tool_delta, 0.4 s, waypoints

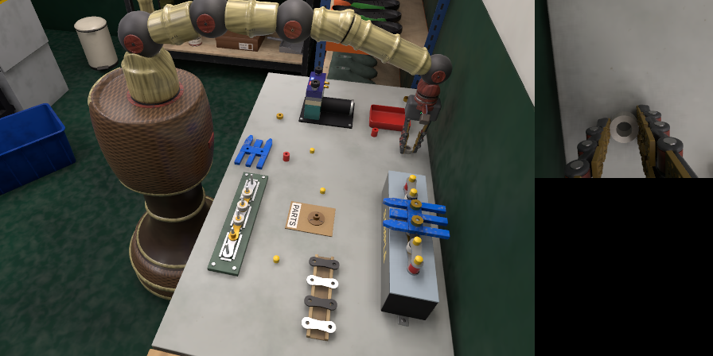R 469 798 926, 1 100 -1, -98 1 22, 28. Base. Camera 1623, 0 72 70, 100 0 0

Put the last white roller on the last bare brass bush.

R515514453500500500473 B500500500
